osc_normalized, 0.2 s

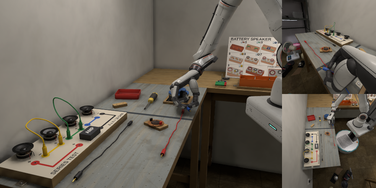R 400 -204 827, -4 51 -86, 97 22 9, 0, tips 25 51 154, 26 78 157, 9 63 96, -14 59 85, -31 57 77. Base. Camera 641 865 1232, -4 -96 -29, -100 4 -2

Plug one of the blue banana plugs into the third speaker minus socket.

[0.008, 0.013, 0.148, -0.018, -0.139, 0.015, 1.00, 0.000, 0.000, 0.000, 0.000, 0.000, 0.000, 0.000, -0.001, -0.021, 0.002, 0.004, -0.018, -0.009, 0.009, -0.016, 0.000, 0.000, 0.000]
